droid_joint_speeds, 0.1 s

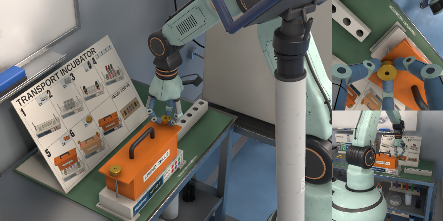R joints -1 15 111 0 44 -114, 425 11 943, 1 0 -100, -42 91 0, 22, tips 0 -19 146, 17 8 146, -17 11 146. Torso joints 243. Base. Camera -389 910 1884, 54 -59 -60, -74 -67 0

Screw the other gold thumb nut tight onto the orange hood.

[0.01, 0.01, -0.01, 0.03, 0.02, 2.19, 0.95, 0.000, 0.000, 0.000, -0.009, -0.001, -0.008, 0.000, 0.000, 0.000, 0.000, 0.000, 0.000, 0.00]
